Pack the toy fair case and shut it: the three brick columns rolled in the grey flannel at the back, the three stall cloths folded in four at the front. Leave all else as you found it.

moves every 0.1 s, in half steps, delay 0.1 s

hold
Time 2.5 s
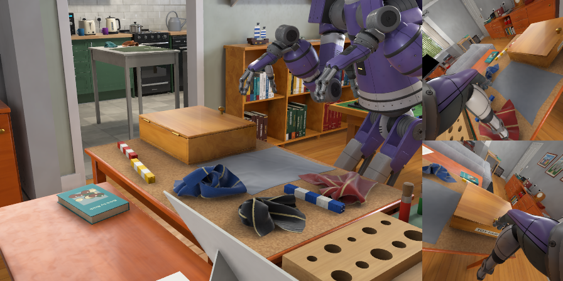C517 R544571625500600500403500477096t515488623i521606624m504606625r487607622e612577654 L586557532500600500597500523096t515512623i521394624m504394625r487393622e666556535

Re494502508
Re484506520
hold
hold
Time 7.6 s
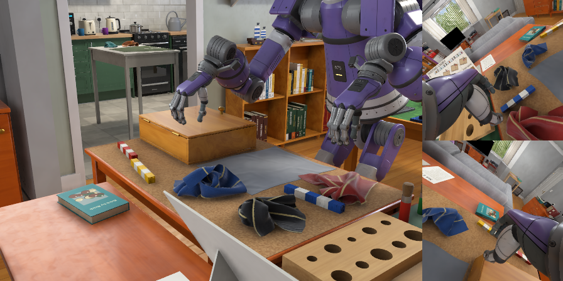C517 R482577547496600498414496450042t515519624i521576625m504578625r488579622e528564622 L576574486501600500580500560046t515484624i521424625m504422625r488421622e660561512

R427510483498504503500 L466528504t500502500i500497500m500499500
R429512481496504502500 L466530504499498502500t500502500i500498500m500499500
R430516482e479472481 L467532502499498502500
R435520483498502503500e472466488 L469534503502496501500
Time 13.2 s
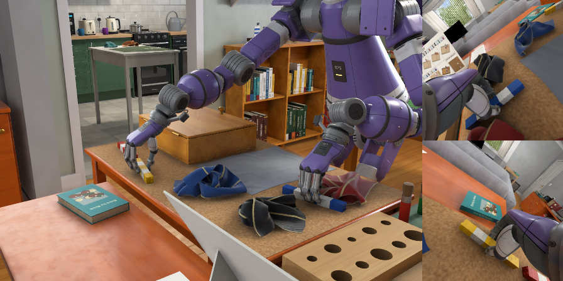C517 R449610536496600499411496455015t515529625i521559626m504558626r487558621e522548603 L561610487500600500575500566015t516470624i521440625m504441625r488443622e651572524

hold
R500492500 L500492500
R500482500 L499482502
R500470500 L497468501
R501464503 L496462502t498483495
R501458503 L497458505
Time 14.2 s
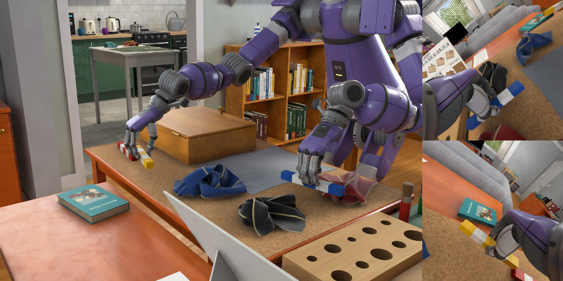C517 R450598537496600499411496455015t515529625i521559626m504559625r487559622e520549608 L559599491500600500576500566015t514470624i521440625m504441625r488443621e648572521

R507476507 L467494557500504500500
R510478507500496500500 L464496560500504500500r500501500
R508476506500496500500 L464498560500504500500
R508476506500496500500 L463498562501506498500
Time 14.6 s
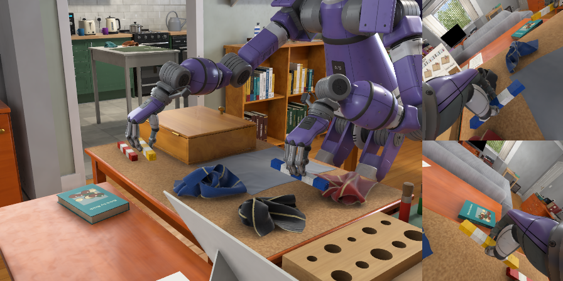C517 R452593538497600498412496453015t515529625i521559626m504558625r487558621e520551611 L552597502500600500577500564015t514470624i521440625m504440625r488444621e641575525

R508476506500496500500 L463498562503506499500t502483495
R510480507501496498500e492498516 L463498559502504501500
R509480508501496498500 L465500559500504500500
R512482508501496498500 L463502562500504500500
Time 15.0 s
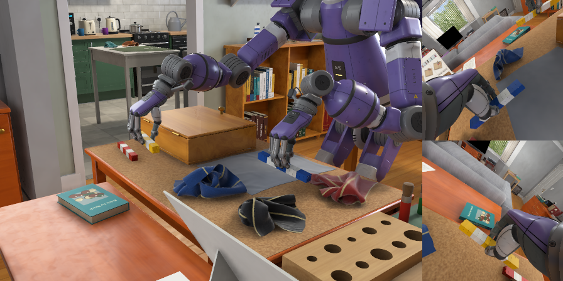C517 R453588540497600498413497450015t515529625i521559626m504558625r487558621e519551614 L544597515500600500579500561015t514470624i521440625m504440625r488444621e632578530

R513486509501496498500 L464506560500504500500
R515490510501494498500 L463508559500504500500
R515490510501494496500 L464510560500504500500t503482495
R515490510501494496500 L463510562500506500500e468504527
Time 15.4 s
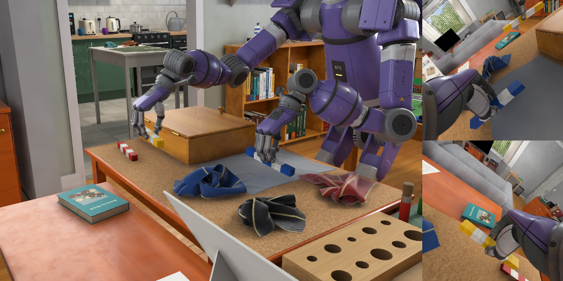C517 R456585542498600499415498447015t515529625i521559626m504558625r487558621e519552617 L537598527500600500581500559015t514470624i521440625m504440625r488444621e625580537

R515488510501494498500 L465510559e469500510
R512492508501496498500 L470514548500504500500e474494492
R508496506501498498500 L478520536e484494484
R505496503 L491524518e498496489
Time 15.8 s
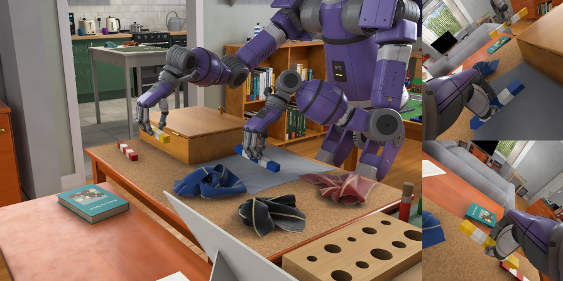C517 R459583543500600499417500445015t515529625i521559626m504558625r487558621e518553619 L530601539501600500583500556015t515470624i521440625m504441625r488444621e619579537

L497528508502500501500e507502497
L499526502
L500520500
L501510498
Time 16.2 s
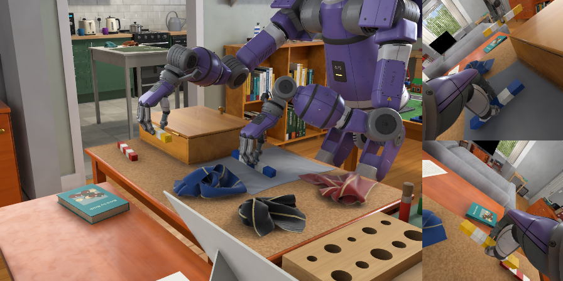C517 R460583544500600500417500444015t515529625i521559626m504558625r487558621e518553619 L529606540500600500583500556015t515470624i521440625m504441625r488444621e620580537

Lr500499500
hold
L500500500
hold
L500502500
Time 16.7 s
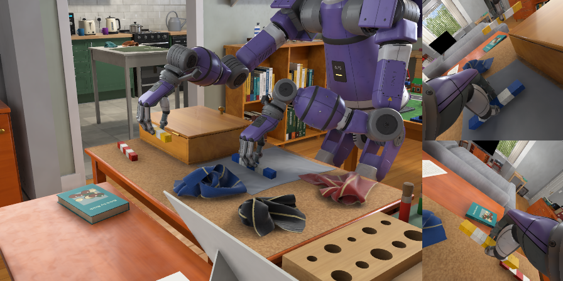C517 R460583544500600500417500444015t515529625i521559626m504558625r487558621e518553619 L529607540500600500583500556015t515470624i521440625m504441625r488444621e621580537

L500504500
L500506500t503482494r500498501
L500508500
L500508500
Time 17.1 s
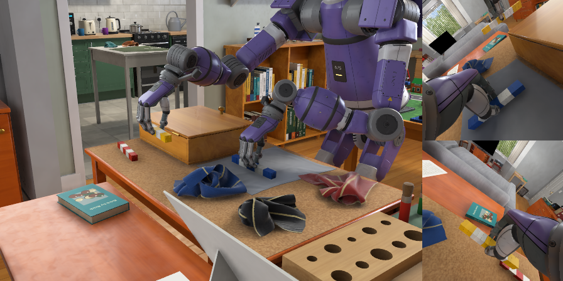C517 R460583544500600500417500444015t515529625i521559626m504558625r487558621e518553619 L529608540500600500583500556015t515470624i521440625m504441625r488442621e621580537

L500508500
L500506500r500501500
Rr501499500 L500500500r500503499
hold
hold
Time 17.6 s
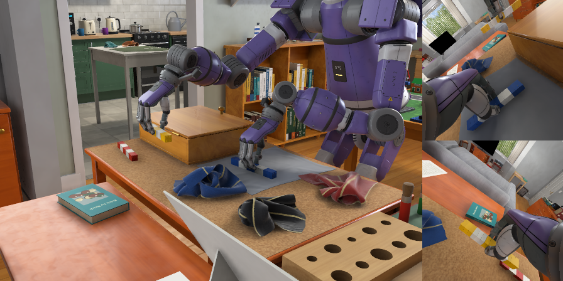C517 R460583544500600500417500444015t515529625i521559626m504558625r487558622e518553619 L529609540500600500583500556015t516470624i521440625m504441624r488442622e621580537

hold
hold
hold
L500500500500506500500
L500500500500512500500
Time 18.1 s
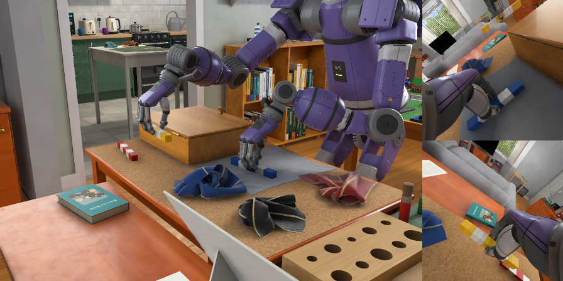C517 R460583544500600500417500444015t515529625i521559626m504558625r488558622e518553619 L529609540500600500584500555015t516470624i521440625m504441624r488443621e621580537

L501500498499514502500
L501500498499514502500
L500502500500512500500t500483495i500512496
L500502500500510500500
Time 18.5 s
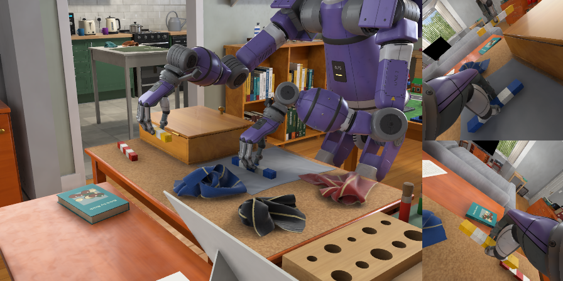C517 R460583544500600500417500444015t515529625i521559626m504558625r488558622e518553619 L529609540500600500589500546015t517470624i521439626m504441624r488444621e622579534

hold
L500504500
hold
L500504500
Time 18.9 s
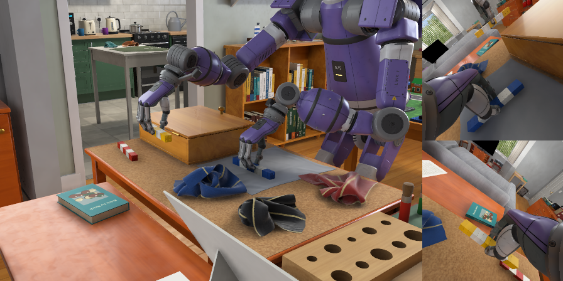C517 R460583544500600500417500444015t515529625i521559626m504558625r488558622e518553619 L529609540500600499590501544015t516470624i521440626m504442624r488444621e623579533

hold
hold
Lt499482494m500503499
hold
hold
L500500500
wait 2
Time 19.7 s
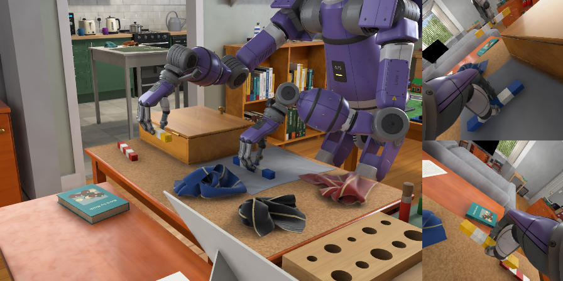C517 R460583544500600500417500444015t515529625i521559626m504558625r488558622e518553619 L529609540500600500590501544015t516470624i521440626m504441624r488444621e623579533

hold
Lt499484495i499511496r500502499
Lt500493498i500505499m500501500r500501500
Lt500501500i500499500m500499500r500499500
hold
Lt500501500i500498500m500498500r500497500
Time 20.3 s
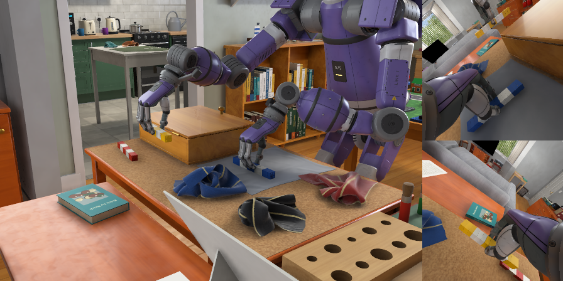C517 R460583544500600500417500444015t515529625i521559626m504558625r488558622e518553619 L529609540500600500590500544017t516472624i521439626m504441625r488443621e623579533

Lt500501500i500498500m500498500r500497500
Lt500503500i500496500m500496500r500496500
Lt500508500i500491500m500490501r500487500
Lt500506500r500489500
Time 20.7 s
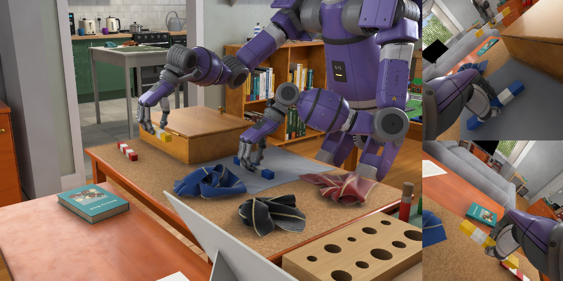C517 R460583544500600500417500444015t515529625i521559626m504558625r488558622e518553619 L529609540500600500590500544023t516474624i521435626m504437624r488439621e623579533

Lt499503500r500491500
Lm500497500
hold
Lt500499500
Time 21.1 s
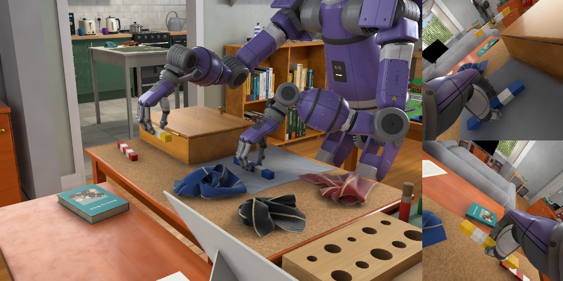C517 R460583544500600500417500444015t515529625i521559626m504558625r488558622e518553619 L529609540500600500590500544035t515478624i521428626m504429625r487428621e623579533

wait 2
L500494500
L501486498
L502472497
L503462495
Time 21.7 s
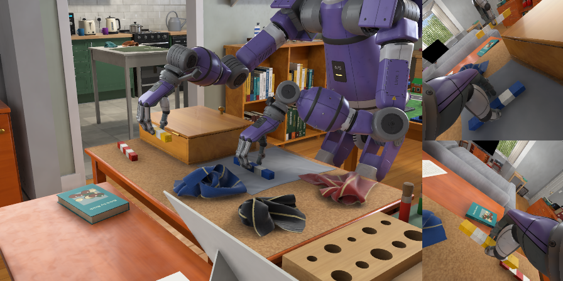C517 R460583544500600500417500444015t515529625i521559626m504558625r488558622e518553619 L530606540500600500590501545034t515478624i521428626m504429625r487428621e622579533

L505460489
L511462481
L520466460501498498500
L528470444501496498500
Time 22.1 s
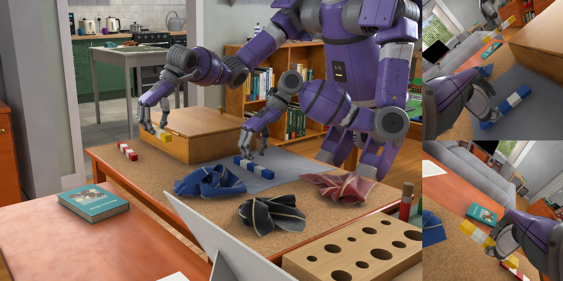C517 R459583544500600500417500444015t515529625i521559626m504558625r488558622e518553619 L532598535500600500589500545034t515478624i521428626m504429625r487428621e622577529

L533474433500494500500
L539476427500492500500
L541476421500492500500
L541476421500494500500e540476455
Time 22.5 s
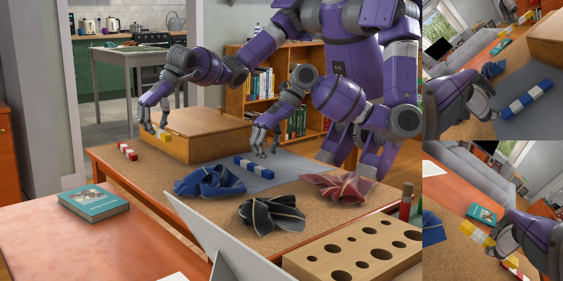C517 R460583544500600500417500444015t515529625i521559626m504558625r488558622e518553619 L539593521500600500587500549034t515478624i521428626m504429625r487428621e629574522

L539476420500494500500e540472455
L540478423501494498500
L541476421501492498500
L540476423498492499500
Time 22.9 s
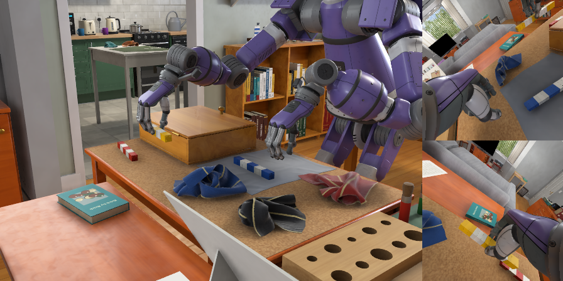C517 R459583544500600500417500444015t515529625i521559626m504558625r488558622e518553619 L548588505500600501585500553034t515478624i521428626m504429625r487428621e638569514

L534480436
L524486453500496500500
L511494476
L503498492
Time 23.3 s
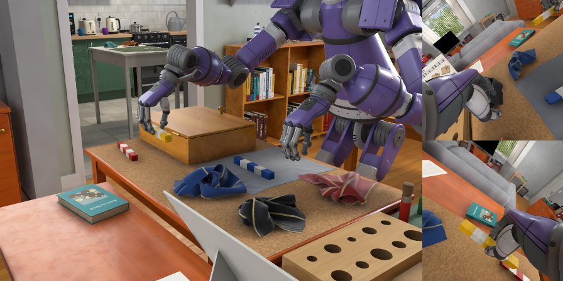C517 R460583544500600500417500444015t515529625i521559626m504558625r488558622e518553619 L553585494500600501583500556034t515478624i521428626m504429625r487428621e643565510

hold
hold
R517500497
R536500493500498500500r499500500
R561500488
